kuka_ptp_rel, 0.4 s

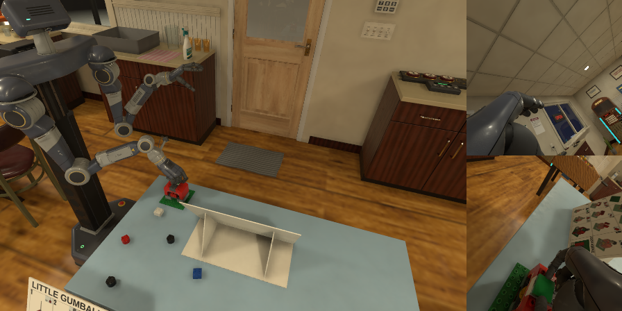R joints -23 24 -13 81 -15 -73 39, 520 21 90, -1 5 -100, 100 -2 -1, 15, tips 17 26 106, 18 68 107, 7 45 63, -10 43 56, -22 42 51. L joints 24 6 17 130 44 -39 -31, 467 390 448, 89 24 -38, -36 -9 -93, 96, tips 15 12 123, 21 -106 124, 4 -106 125, -13 -107 122, -28 -104 102. Torso joints 590. Base. Camera 1049 -747 955, -25 75 -61, 94 33 3

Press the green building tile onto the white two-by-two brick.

R: PTP_REL {A1 0.04, A2 -0.28, A3 -0.01, A4 -0.61, A5 -0.10, A6 0.83, A7 0.22}
R: GRIP(0.5)
L: PTP_REL {A1 -0.04, A2 0.06, A3 -0.03, A4 -0.07, A5 -0.10, A6 0.02, A7 0.03}
